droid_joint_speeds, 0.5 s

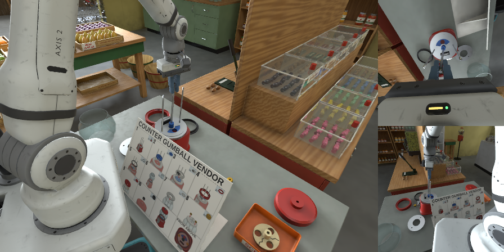R joints -36 20 114 5 43 114, 436 293 342, 1 8 -100, -99 -14 -2, 10. Torso joints 599. Base. Camera 191 -361 722, 34 70 -63, 91 -42 2

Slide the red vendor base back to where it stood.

[0.03, 0.10, -0.16, -0.02, 0.14, -0.25, 1.00, 0.000, 0.000, 0.000, 0.000]
